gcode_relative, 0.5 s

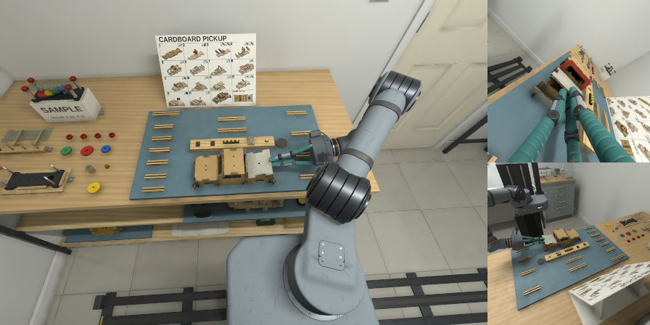R 456 31 85, -2 96 -28, 0 28 96, 9. Base. Camera 10 165 775, 54 -3 -84, -6 -100 0

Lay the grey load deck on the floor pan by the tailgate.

G91 G1 X-0.2 Y-2.1 Z-11.6 A0.0 B0.0 C0.0 S7.6
